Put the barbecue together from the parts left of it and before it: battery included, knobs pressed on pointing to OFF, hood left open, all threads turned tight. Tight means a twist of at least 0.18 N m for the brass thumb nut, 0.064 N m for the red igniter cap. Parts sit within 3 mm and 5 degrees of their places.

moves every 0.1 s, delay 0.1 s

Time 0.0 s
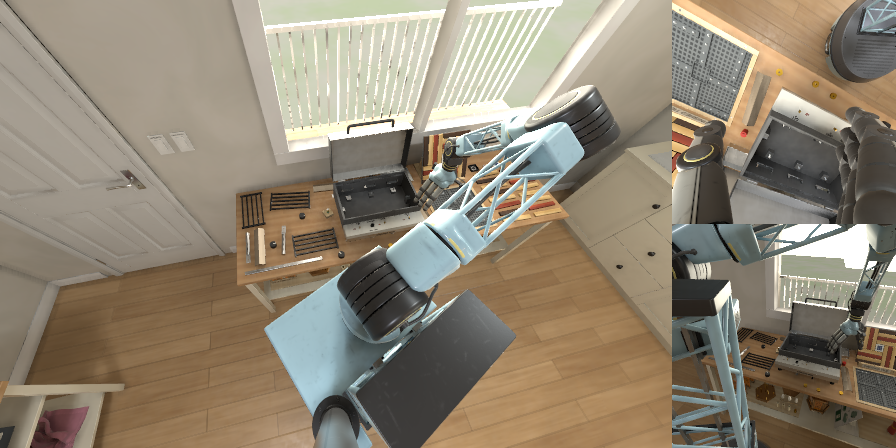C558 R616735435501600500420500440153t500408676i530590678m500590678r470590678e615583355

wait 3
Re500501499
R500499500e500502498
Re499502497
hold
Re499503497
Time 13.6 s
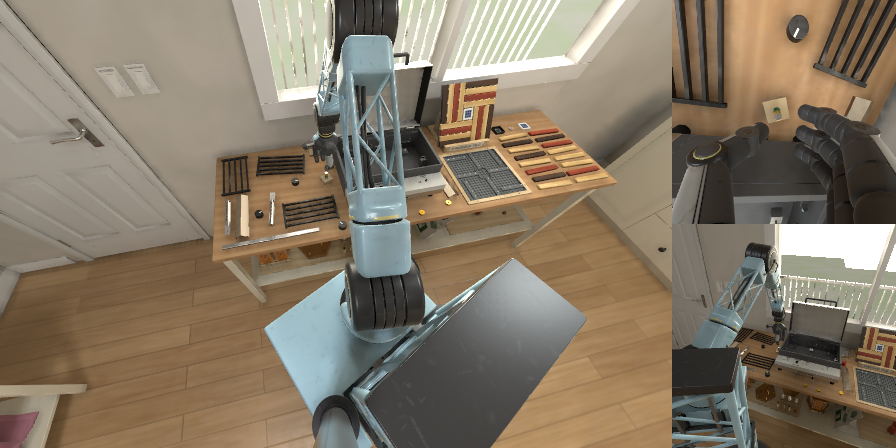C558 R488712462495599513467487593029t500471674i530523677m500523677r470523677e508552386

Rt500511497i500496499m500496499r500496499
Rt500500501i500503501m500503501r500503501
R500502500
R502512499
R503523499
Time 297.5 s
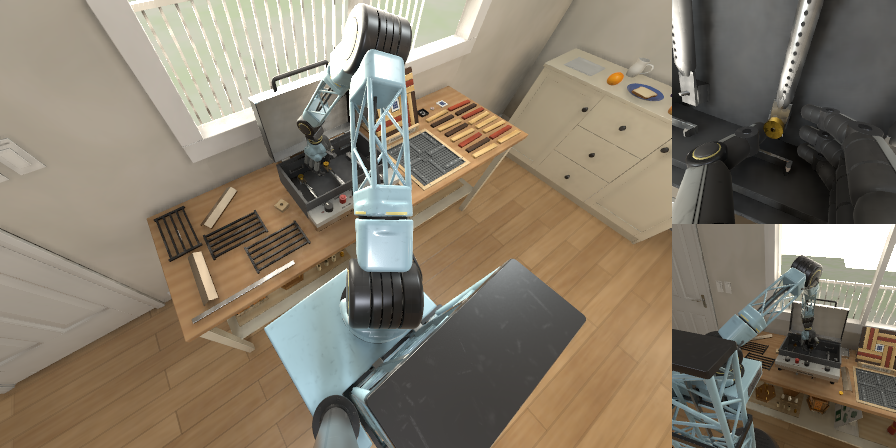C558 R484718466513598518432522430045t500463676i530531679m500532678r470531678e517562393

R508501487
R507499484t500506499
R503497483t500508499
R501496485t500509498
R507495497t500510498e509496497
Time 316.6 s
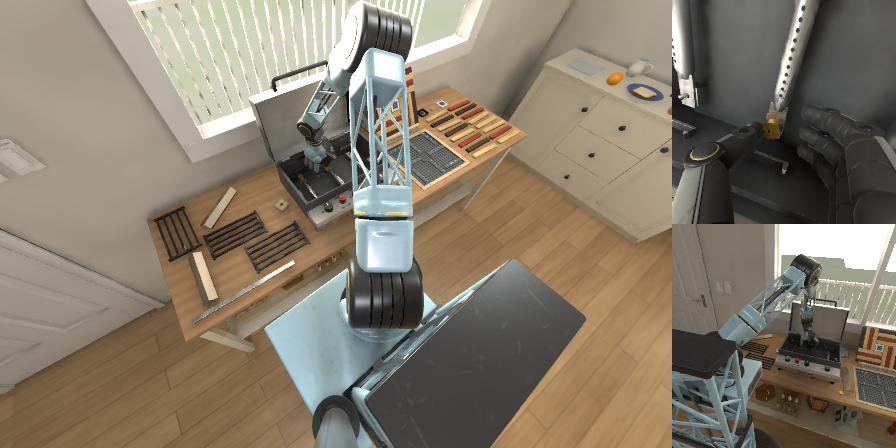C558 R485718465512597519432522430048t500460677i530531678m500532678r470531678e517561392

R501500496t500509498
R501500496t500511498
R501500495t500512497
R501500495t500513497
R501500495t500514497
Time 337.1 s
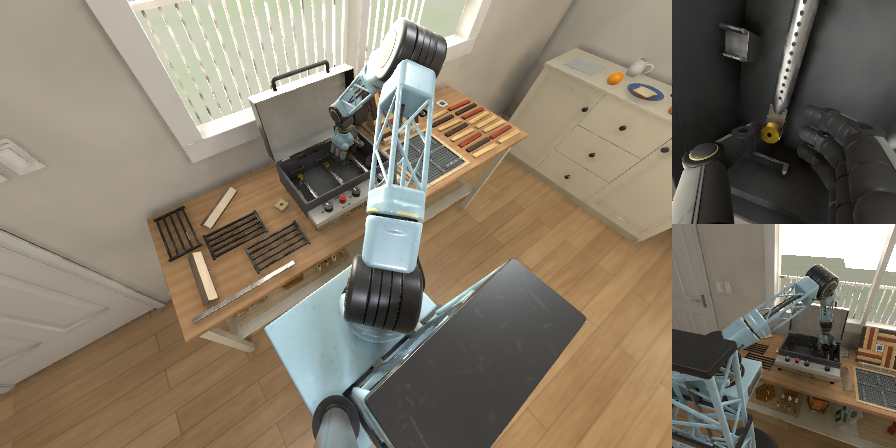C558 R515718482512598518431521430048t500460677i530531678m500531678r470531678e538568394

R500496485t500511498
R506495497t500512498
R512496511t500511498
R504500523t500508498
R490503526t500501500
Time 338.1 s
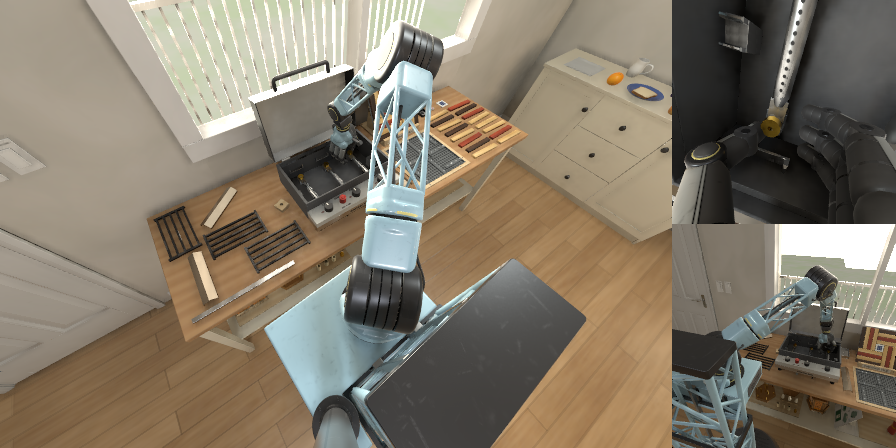C558 R513717485512598518431521430046t500462677i530531678m500531678r470531678e537569395

R507500483t500506499e507491494
R503498482t500509498
R500496485t500510498
R506495497t500511498
R512496512t500511498
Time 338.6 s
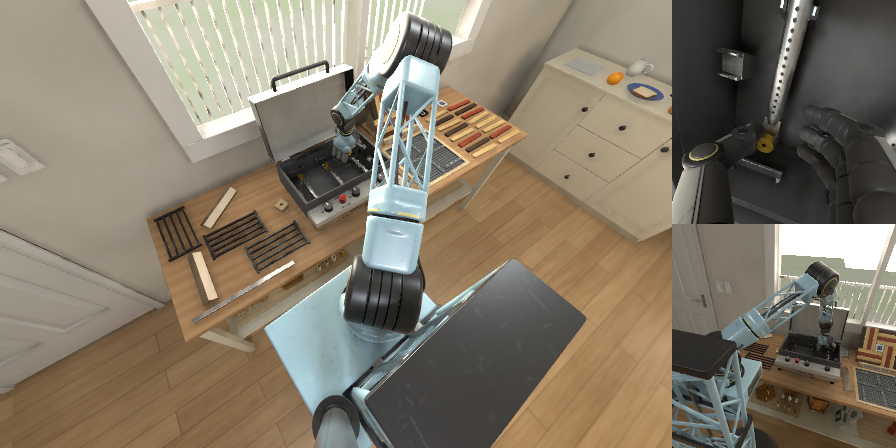C558 R516717478512598518431521431046t500463676i530531678m500531678r470531678e540565393

R504499523
R490503525t500501500
R481504513t500497501
R483504497t500496501
R494501489
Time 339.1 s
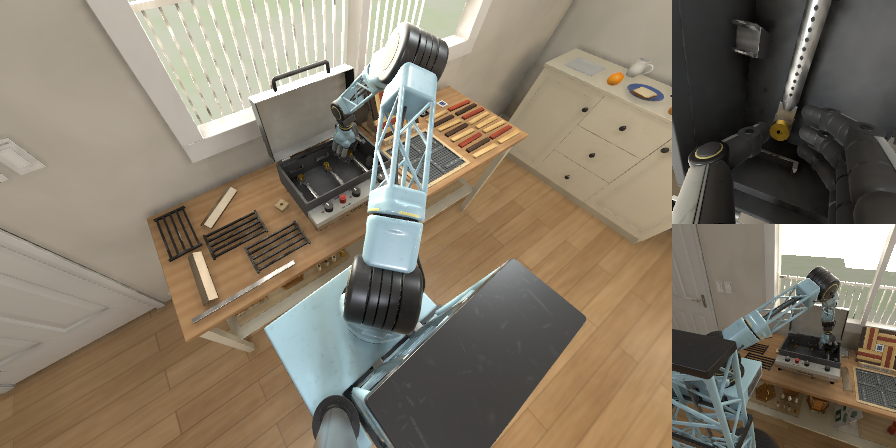C558 R514717486512598517431520430039t500469676i530531678m500531678r470531678e538571396

R504501488t500499500
R509501486t500504499
R508500483
R503497482t500509498
R500496485t500510498
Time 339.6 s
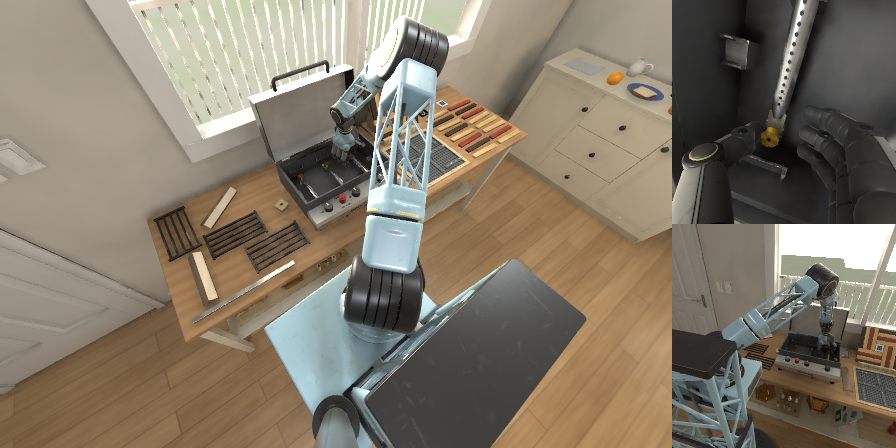C558 R516718481512598518431521430048t500460677i530531678m500531678r470531678e538566394

R506495497t500511498
R513496509t500511498
R512498511t500508498
Rt500501500
Rt500497501
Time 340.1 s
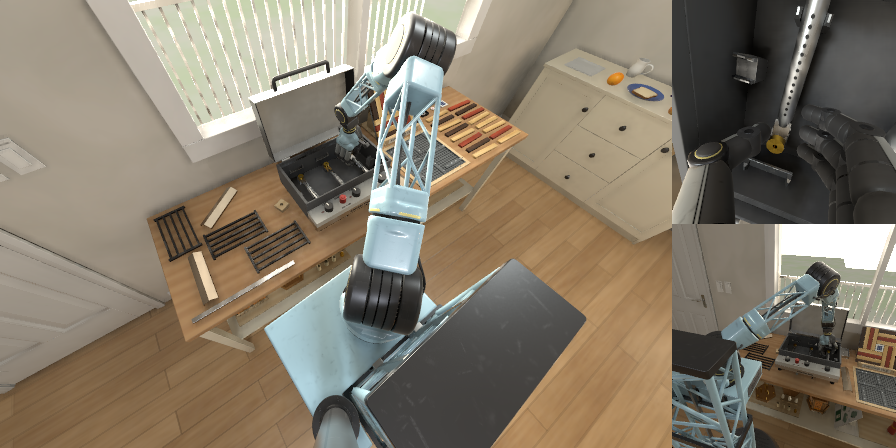C558 R520716481511598517431520430037t500471675i530531678m500531678r470531678e541567393

Rt500496501
hold
Rt500498500
R496500506
R488502519
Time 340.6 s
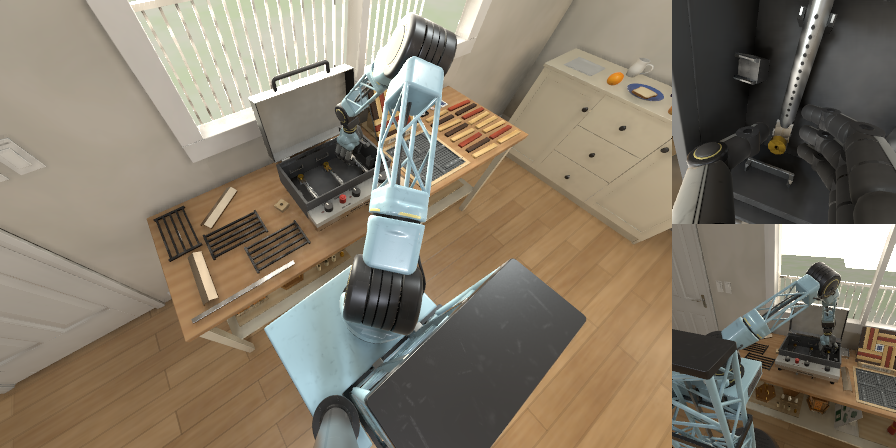C558 R520716481512598517431521430041t500468676i530531678m500531678r470531678e541567394

R482504519
R481505504
R488502491
R500500488
R507501488e508494496
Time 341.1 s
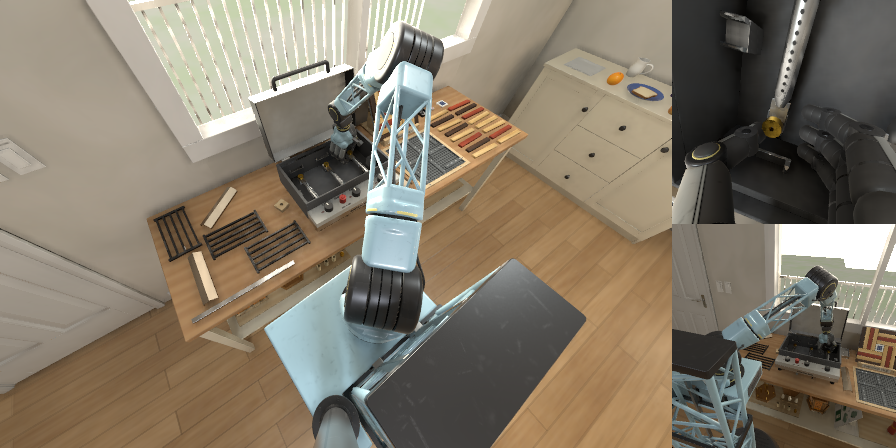C558 R513717485512598518431521430046t500463676i530531678m500531678r470531678e537570396

R508500485t500506499e508492495
R505498482t500508499
R500497482t500509498
R502496491t500511498
R510496505t500511498
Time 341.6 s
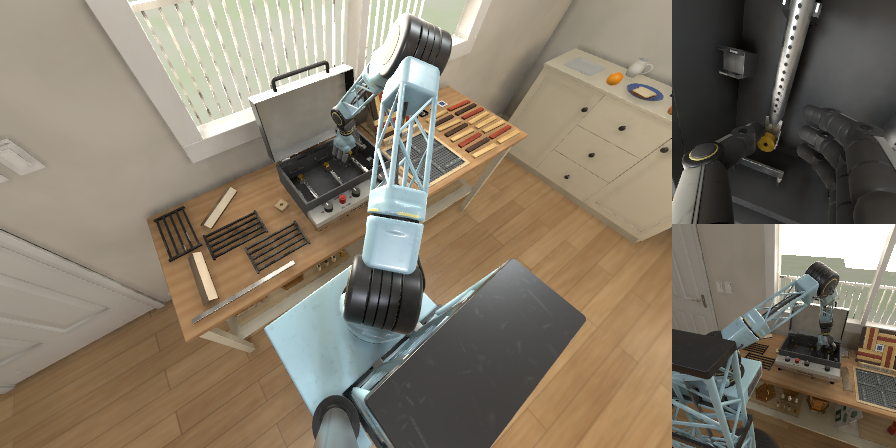C558 R516717478512598518431521431046t500462676i530531678m500531678r470531678e539566393

R509498518t500510498
R497501526
R485503520t500498500
R480504505t500495501
R487502492t500495501
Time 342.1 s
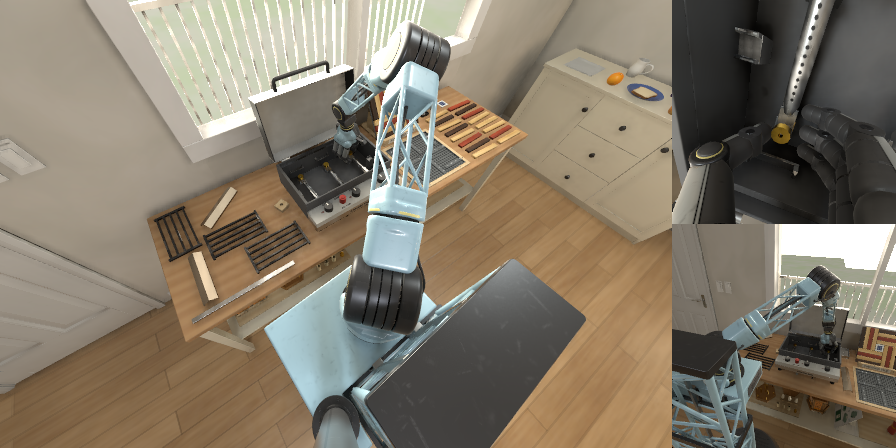C558 R515717487512598517431520430038t500471675i530531678m500531678r470531678e539571396

R499501488t500497501
R507501487
R509501485t500505499
R506499482t500507499
R501497482t500509498
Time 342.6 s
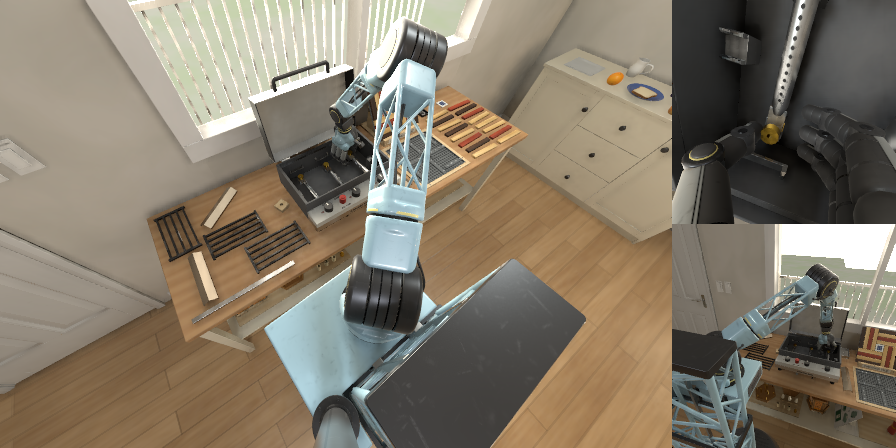C558 R515718482512598518431521430049t500460677i530531678m500531678r470531678e538567394

R503495490t500511498
R511496504t500512498
R509498518t500510498
R497501527t500505499
R485503520t500498500
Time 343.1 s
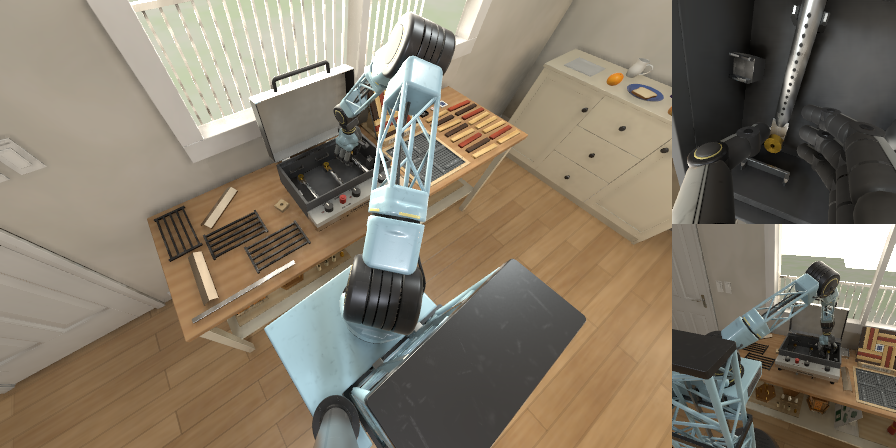C558 R518716483511598517431520430038t500471675i530531678m500531678r470531678e540569395

R481504504t500496501
R488503492t500496501
R500501489
R507501487
R508501484e508492494
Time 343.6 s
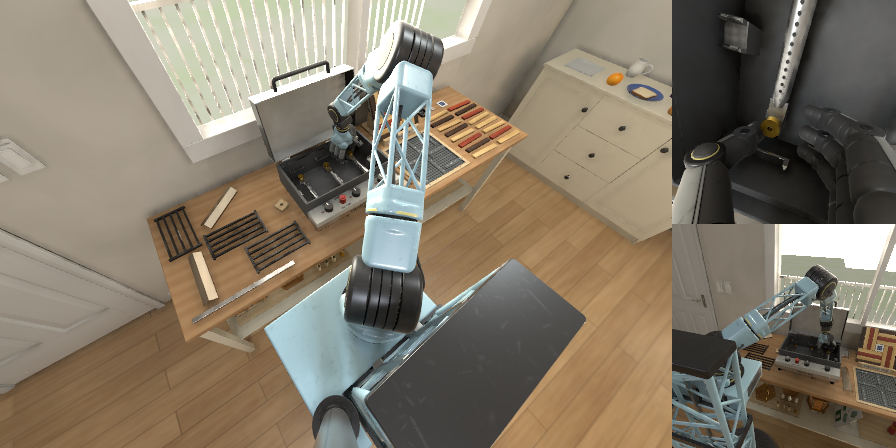C558 R514718484512598518431521430046t500462677i530531678m500531678r470531678e538569395

R505499482t500507498
R500497482t500509498
R502495491t500511498
R510495505t500511498
R514497512t500510498
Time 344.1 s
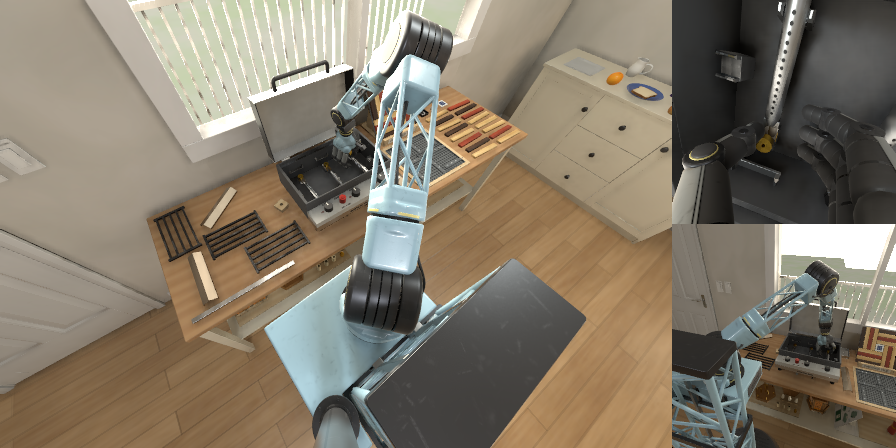C558 R517716479512598517431521431043t500465676i530531678m500531678r470531678e541566393

hold
R503500501t500499500
Rt500496501
Rt500495501
R500500500
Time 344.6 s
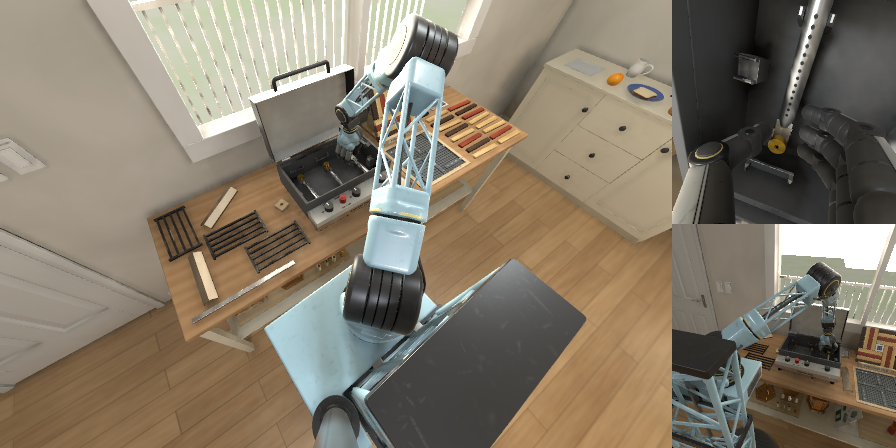C558 R520716481512598517431520430039t500469675i530531678m500531678r470531678e542567393

R498500502
R491501512
R485503521
R481504512
R483504497
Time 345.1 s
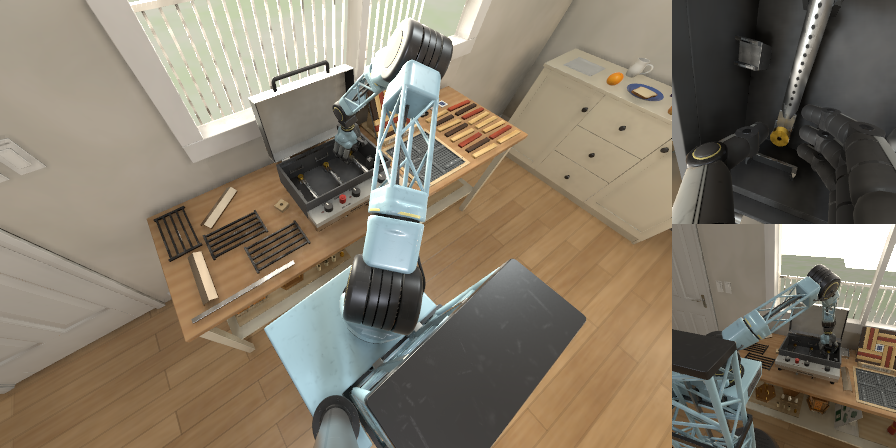C558 R516717487512598517431520430041t500467676i530531678m500531678r470531678e539571396

R493501489
R504501489
R509501487t500505499
R508499483t500507499
R503497482t500509498
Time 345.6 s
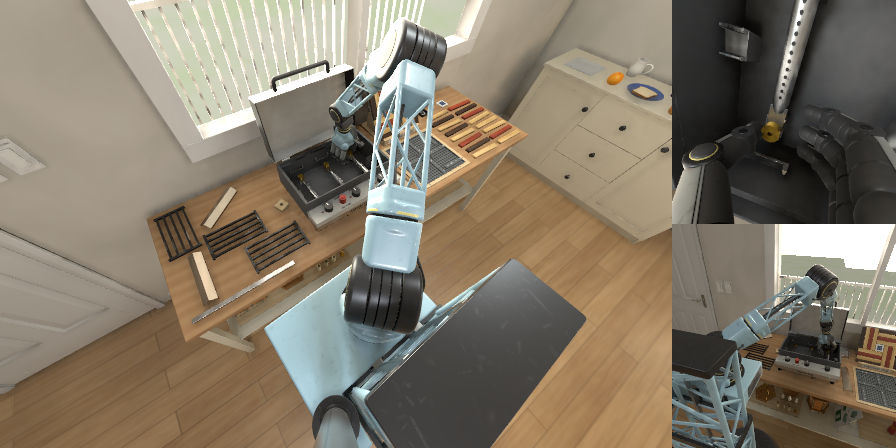C558 R515718482512598518431521430048t500460677i530531678m500531678r470531678e538568394

R500496484t500511498
R506496497t500512498
R512497512t500511498
R504500524t500508498
R490503525t500502499
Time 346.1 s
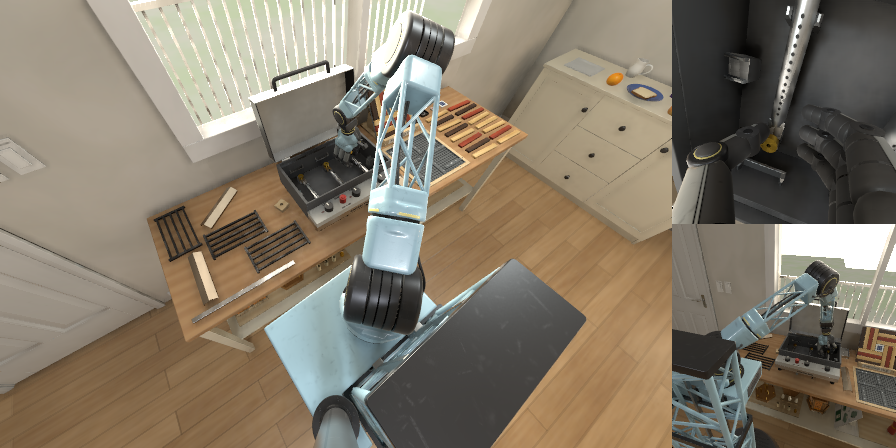C558 R519716482512598517431521431037t500471675i530531678m500531678r470531678e541568394

R481503512t500497501
R482503497t500495501
R494502489t500495501
R504501488
R508501486e508493495
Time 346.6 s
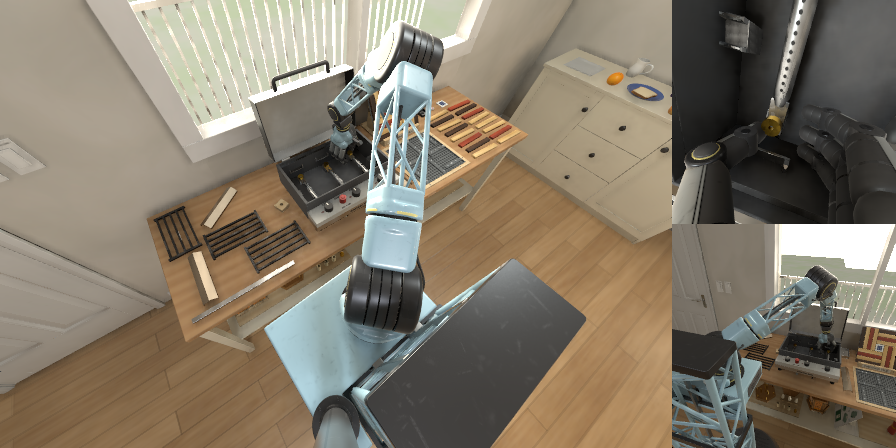C558 R513717485512598518431521430046t500462676i530531678m500531678r470531678e537569395

R507500483t500506499
R503498482t500508499
R500496484t500510498
R506495497t500511498
R512497512t500511498
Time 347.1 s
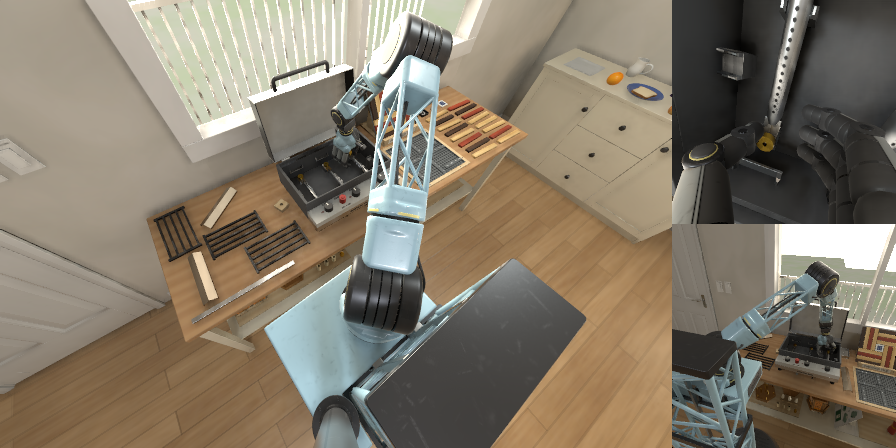C558 R516717478512598518431521431046t500463676i530531678m500531678r470531678e540565393

R504500523t500508499
R490503525t500501500
R481503513t500497500
R483503497t500496500
R494502489t500497500
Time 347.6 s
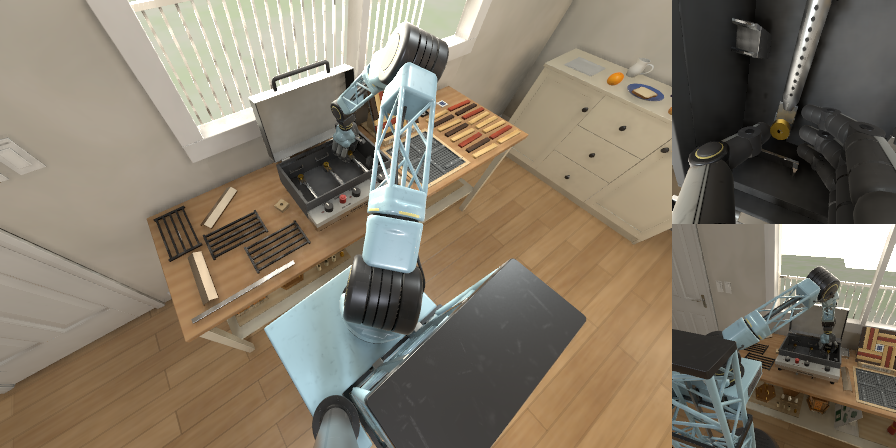C558 R514717486512598517431520430039t500469675i530531678m500531678r470531678e538571396

R504501488t500499500
R509501486t500504500
R508500483
R503498482t500509499
R500496485t500511498
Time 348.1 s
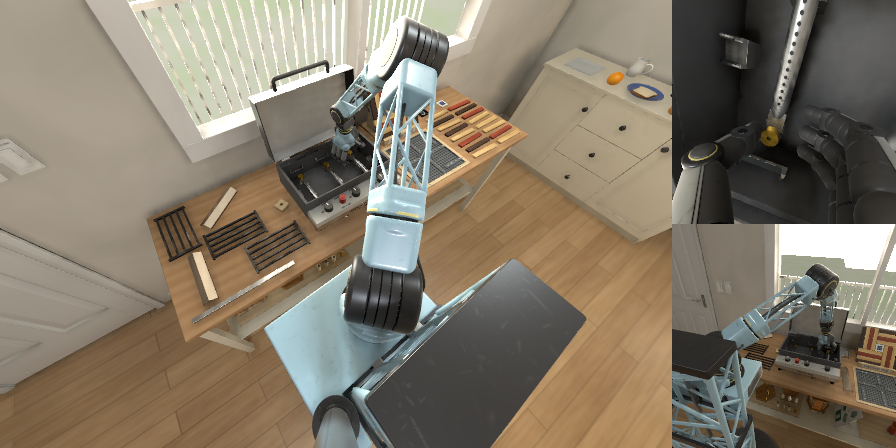C558 R516718481512598518431521430048t500460677i530531678m500531678r470531678e538567394

R506495497t500512498
R513496509t500512498
R512498510
R506500504t500501500
Rt500496500
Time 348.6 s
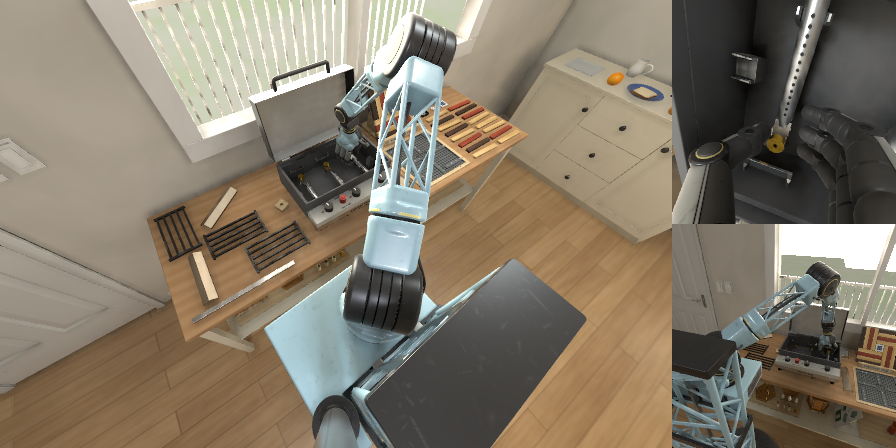C558 R520716481511598517431520430036t500472675i530531678m500531678r470531678e541567393

hold
R499500502
R493501513
R485502522
R482504513
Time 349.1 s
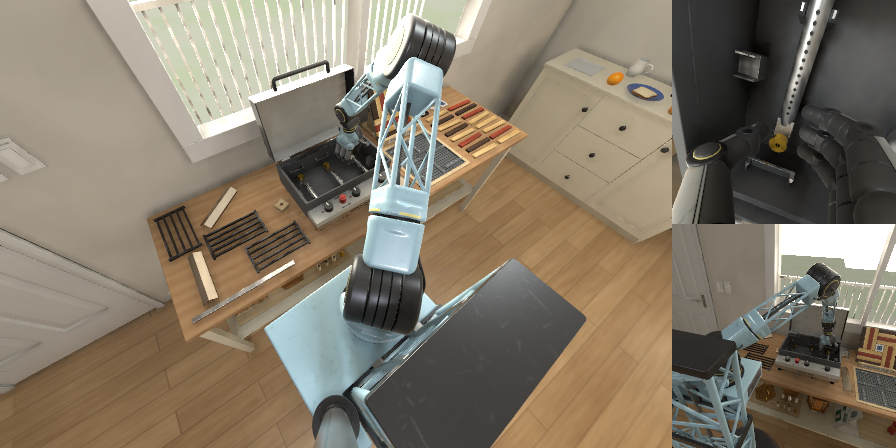C558 R518716485511598517431520430041t500468675i530531678m500531678r470531678e540570396

R483504497
R493501488
R504500488
R509500487e509492495
R507499484500500501500t500506499
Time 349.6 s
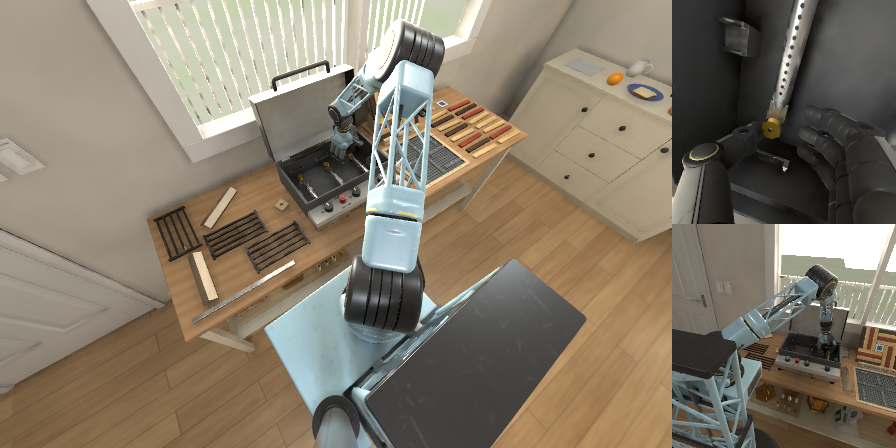C558 R514717484512598518431521430047t500462676i530531678m500531678r470531678e538569395

R502497482t500508499
R500496484500500500500t500509499
R506496497t500511499
R512497512
R504500524t500508498
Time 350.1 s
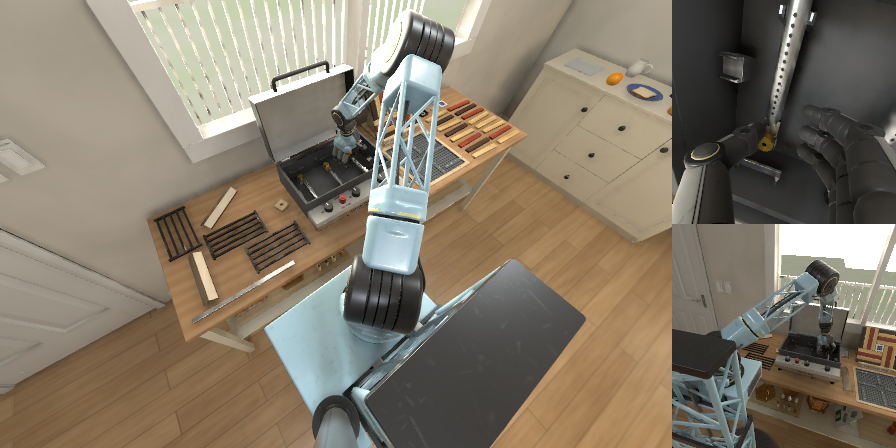C558 R518716480511598518431521430041t500468676i530531678m500531678r470531678e542566394

R491503526t500501499
R481503512t500497500
R483503497t500495501
R494501489
R503501488
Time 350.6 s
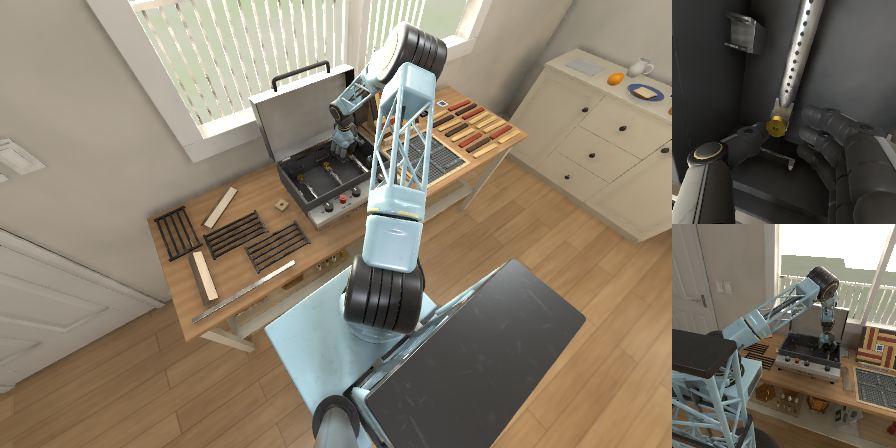C558 R513717486511598518431521430043t500465676i530531678m500531678r470531678e538570396

R508501487
R508500483t500506499
R503498482t500508498
R500496485t500509498
R506496497t500510498
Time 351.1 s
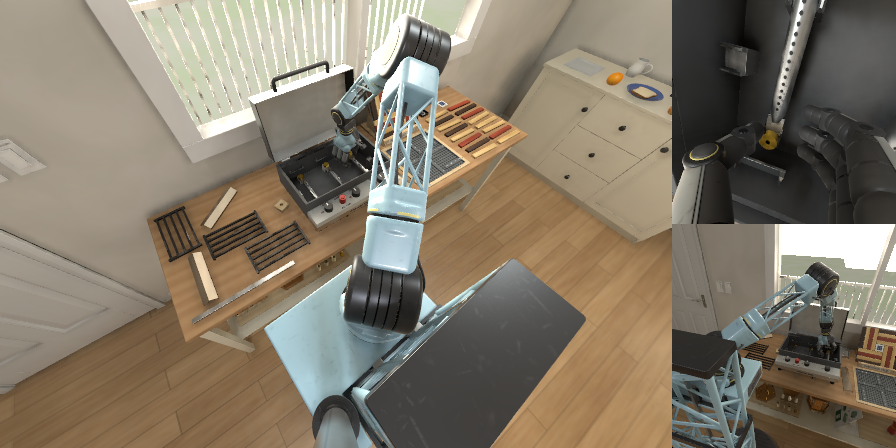C558 R516717479511598518431521430047t500461677i530531678m500531678r470531678e539565393

R512497512t500510498
R504500523t500507498
R491502525t500500501
R481503513t500497501
R483503497t500496501
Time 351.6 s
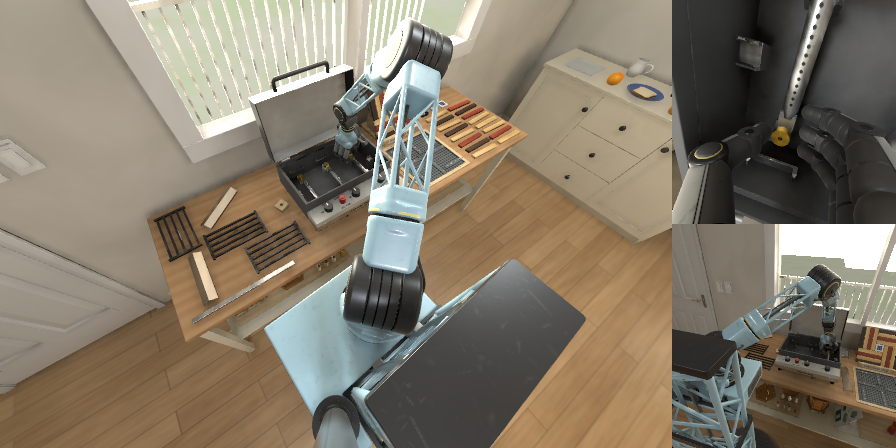C558 R516717487511598517431520430038t500470675i530531678m500531678r470531678e539571396

R494502489
R504501488e505494496
R508501486
R508500484t500506499
R502498483t500508498
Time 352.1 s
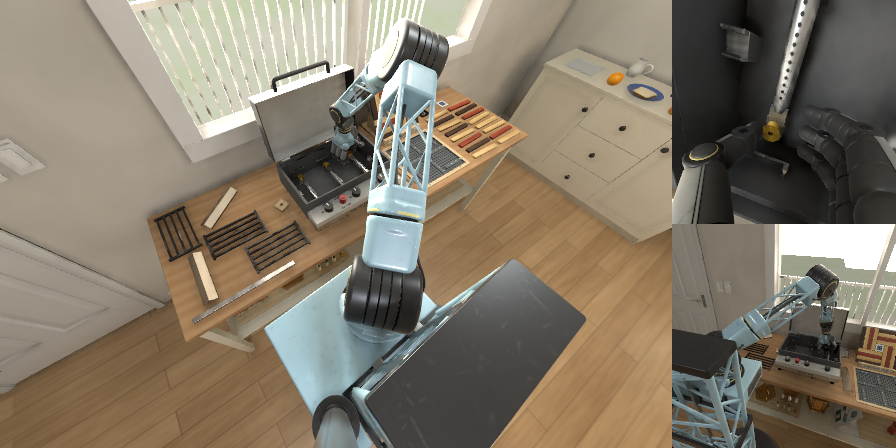C558 R515718482511598518431521430048t500461677i530531678m500531678r470531678e539568394

R500496485t500510498
R506495497t500511498
R512496511t500511498
R504500523
R491503526t500501500
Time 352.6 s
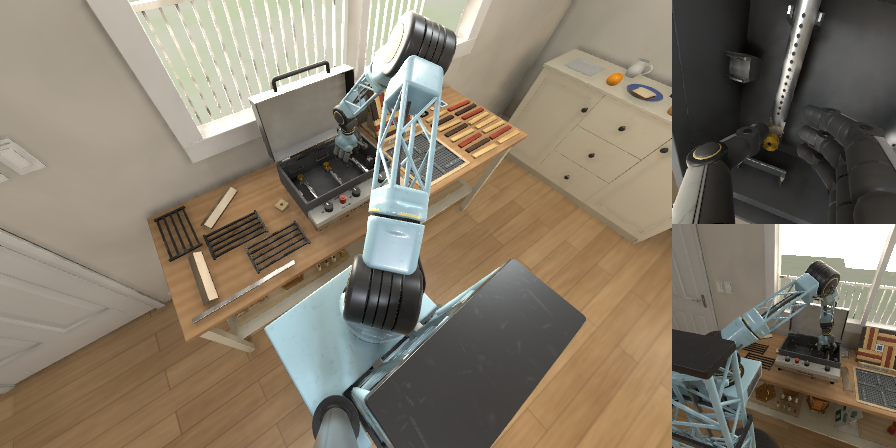C558 R519716482511598518431521430038t500470675i530531678m500531678r470531678e542568394

R481503513t500496501
R483503497
R494502489
R504501488t500499500
R508501486t500503499
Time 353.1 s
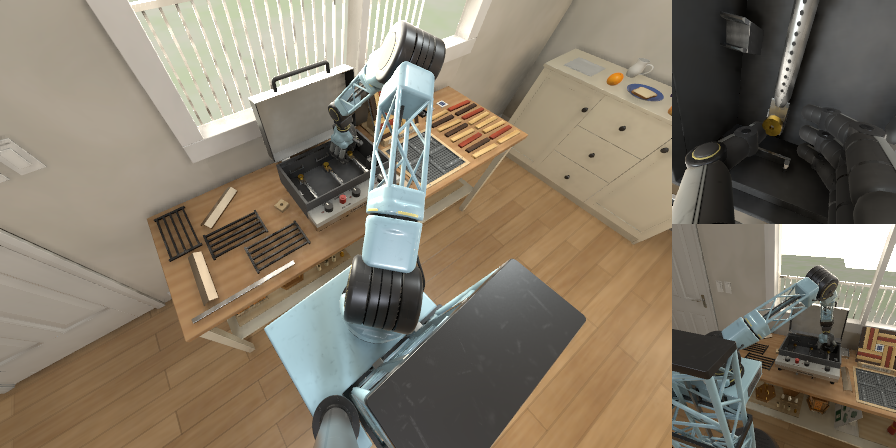C558 R513718485511598518431521430046t500463677i530531678m500531678r470531678e538570395

R508500483t500506499
R503498483
R500496485t500509498
R506495497t500510498
R513496509t500511498
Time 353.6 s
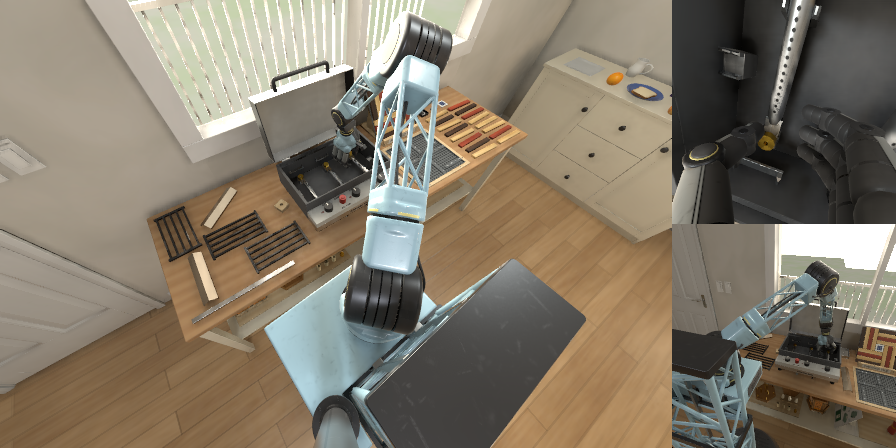C558 R516717478511598518431521430045t500463676i530531678m500531678r470531678e539565393

R512498511
Rt500500501
R501500500t500497500
Rt500496500
Rt500497500
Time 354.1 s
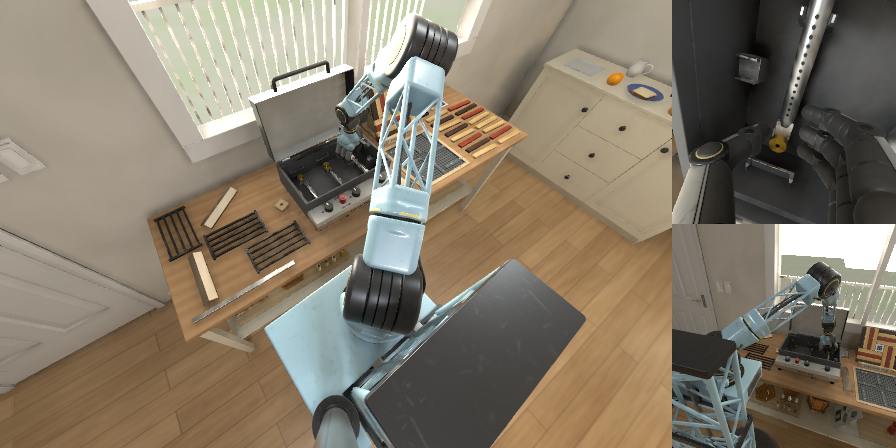C558 R520716481511598518431520430039t500469675i530531678m500531678r470531678e542567393

hold
R495500506
R487502519
R482504519
R481504504
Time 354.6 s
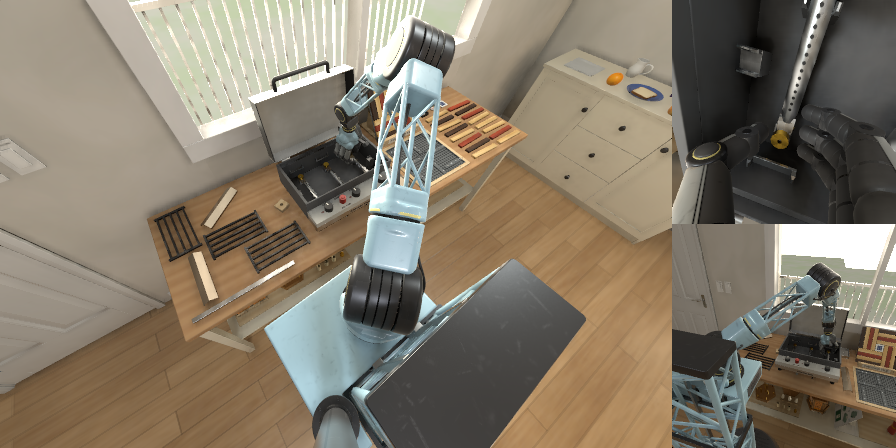C558 R517717486511598518431520430041t500467675i530531678m500531678r470531678e540571396

R488502491
R500500489e502495497
R507501488t500503500
R509500485t500505499
R505499483t500507499
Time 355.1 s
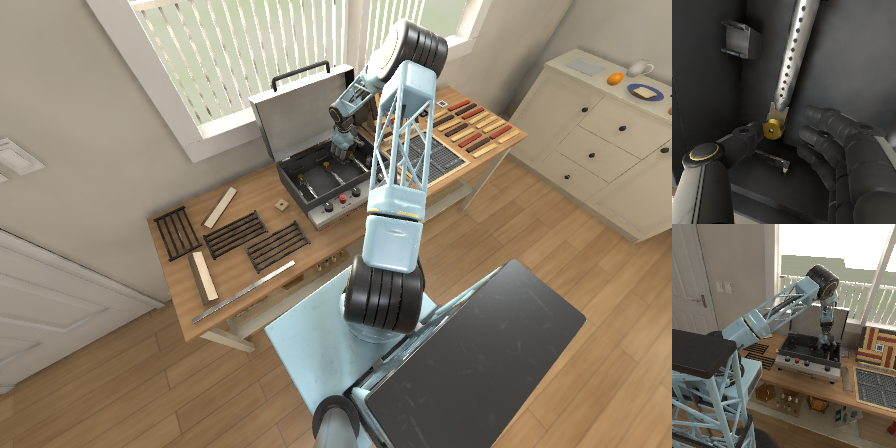C558 R515717483511598518432521430047t500461677i530531678m500531678r470531678e539568394

R500497482t500509498
R503496490t500511498
R510496504t500511498
R509498519t500509498
R498501527t500504499
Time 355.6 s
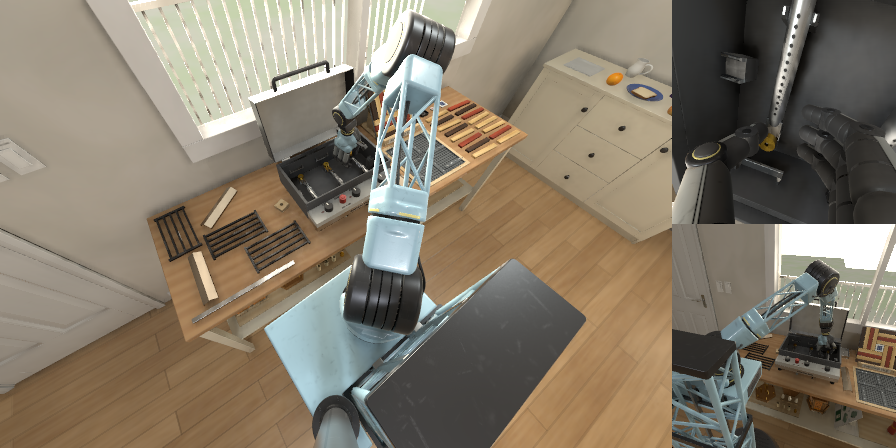C558 R519716481511598518431521430039t500470675i530531678m500531678r470531678e542567394

R485504520t500498500
R480504504t500496501
R488502492t500496501
R500500488t500497501
R507501487
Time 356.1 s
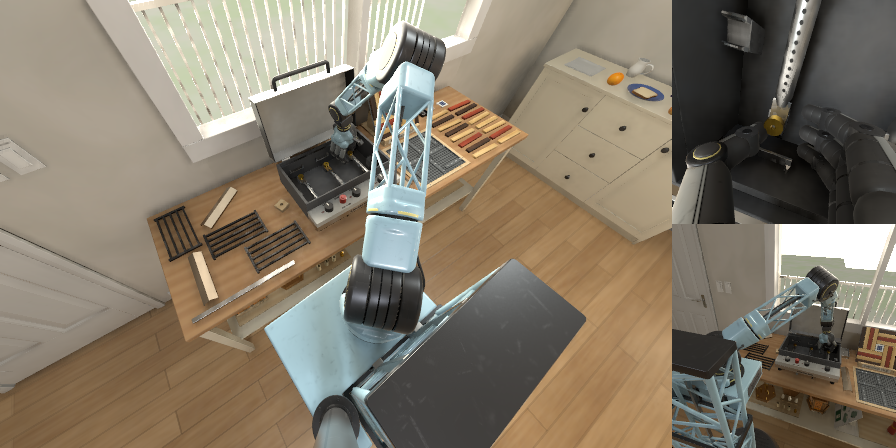C558 R513717485511598518431521430045t500464676i530531678m500531678r470531678e538570396

R509501485t500505499
R505499483
R500497482t500509498
R502495490t500510498
R511496504t500511498
